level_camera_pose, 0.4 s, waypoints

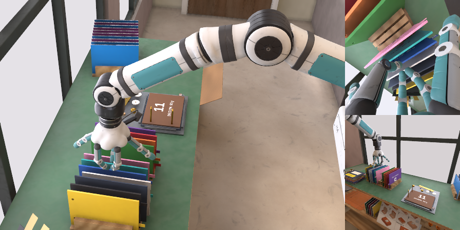R -122 894 922, 0 100 0, -15 0 -99, 12, tips 0 -14 147, 111 -36 131, 8 11 147, -8 11 147, -113 -37 129. Base. Camera 1076, 4 61 79, 100 -6 0
R470723481500600500485500401012t500500500i500500500m500500500r500500500l500500500 B500500500

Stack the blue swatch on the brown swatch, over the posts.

R469732481500600500485500401012i502499498m500499500
